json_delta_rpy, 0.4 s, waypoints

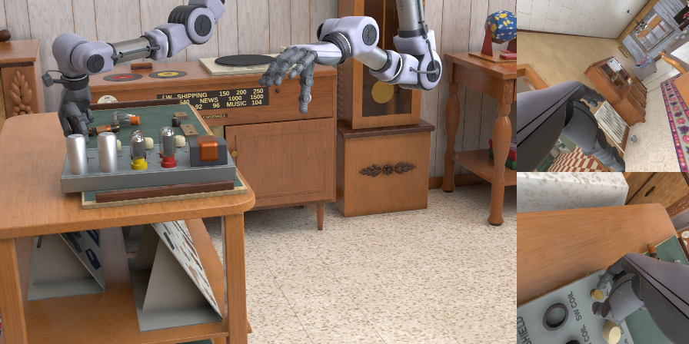R 597 -274 79, -9 42 -90, -7 -91 -41, 12, tips 15 28 124, 22 65 125, 5 44 70, -11 41 62, -27 38 56. L 455 281 250, 59 4 -80, -80 5 -59, 96, tips 15 12 123, 26 -105 124, 5 -106 125, -16 -106 122, -40 -102 103. Base. Camera 1507 1339 573, -64 -70 -31, -73 68 -2

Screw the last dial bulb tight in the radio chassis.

{"right": {"position": {"x": 2.2, "y": -1.9, "z": 0.1}, "rotation": {"roll": -0.2, "pitch": -0.3, "yaw": 50.9}, "grip": 0.14, "thumb": {"thumb_x": 0.0, "thumb_y": -0.9, "thumb_z": 0.2}, "index": {"index_x": -0.1, "index_y": 0.2, "index_z": 0.0}, "middle": {"middle_x": 0.0, "middle_y": 0.0, "middle_z": 3.9}, "ring": {"ring_x": 0.1, "ring_y": -0.8, "ring_z": 4.1}, "little": {"little_x": 0.1, "little_y": -0.5, "little_z": 3.6}}, "left": {"position": {"x": -0.1, "y": 0.1, "z": 0.0}, "thumb": {"thumb_x": 0.0, "thumb_y": -0.1, "thumb_z": 0.0}}, "base": {"forward": -0.3, "left": -0.3, "turn_left": 0.0}}
